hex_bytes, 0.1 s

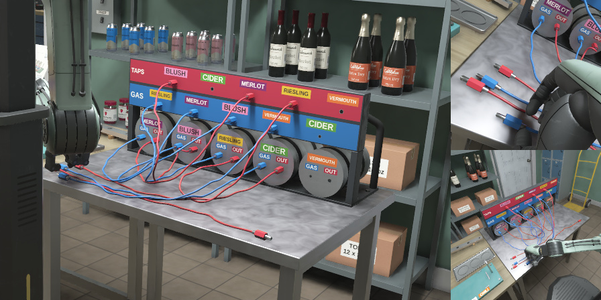R -396 525 1677, -15 98 12, 64 0 77, 12, tips 22 34 129, 23 78 130, 8 52 90, -13 48 80. Base. Camera 558, 2 25 97, 100 -7 0

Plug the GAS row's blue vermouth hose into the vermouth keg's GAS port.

80982C83080D7FF7B9E53800800800800800800800800800800800800800800800
